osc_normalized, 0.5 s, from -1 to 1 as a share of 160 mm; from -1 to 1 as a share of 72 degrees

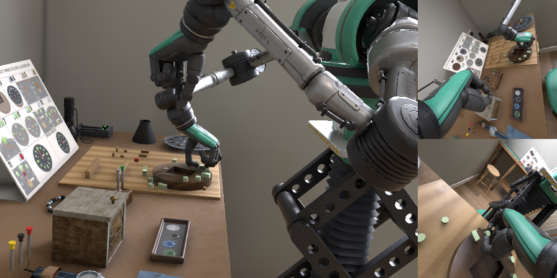R 337 -154 810, 1 1 -100, -99 -13 -1, 5, tips 18 32 106, 18 61 108, 6 43 74, -10 40 66, -21 39 60. L 402 234 1062, 0 0 -100, -57 82 0, 0, tips 14 -41 123, 18 -52 126, 6 -44 68, -10 -42 60, -21 -40 54. Base. Camera 386 1011 1206, -5 -97 -26, -99 3 10

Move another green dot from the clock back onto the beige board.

[0.000, 0.001, 0.011, 0.000, 0.000, 0.000, 0.99, 0.005, 0.033, -0.016, 0.013, -0.038, -0.021, 0.000, -0.002, -0.017, 0.000, 0.000, -0.019, -0.002, 0.000, -0.013, 0.000, 0.000, 0.000, 0.000, 0.000, 0.000, 1.00, 0.000, 0.000, 0.000, 0.000, 0.000, 0.000, 0.000, 0.000, 0.000, 0.000, 0.000, 0.000, 0.000, 0.000, 0.000, 0.000, 0.000, 0.000]
